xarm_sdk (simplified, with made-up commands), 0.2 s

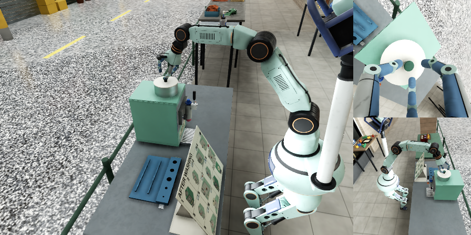R 645 -151 1178, 44 -10 -89, 26 -94 24, 46, tips 0 -32 146, 27 15 147, -27 15 147. Base. Camera 302 924 1714, 21 -78 -59, -97 -24 -4
arm.set_servo_cartesian([644.8, -150.6, 1178.3, 165.0, -22.9, 21.5])
arm.set_gripper_position(276)
arm.move_thumb(0.0, -31.5, 146.2)
arm.move_index(26.9, 15.4, 146.9)
arm.move_middle(-26.7, 15.3, 146.5)
base.move(0.0, 0.0, 0.0)

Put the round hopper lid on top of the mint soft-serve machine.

arm.set_servo_cartesian([622.2, -155.3, 1203.2, 165.7, -22.1, 21.3])
arm.set_gripper_position(300)
arm.move_thumb(0.0, -33.3, 146.1)
arm.move_index(29.1, 16.3, 146.8)
arm.move_middle(-28.9, 16.2, 146.5)
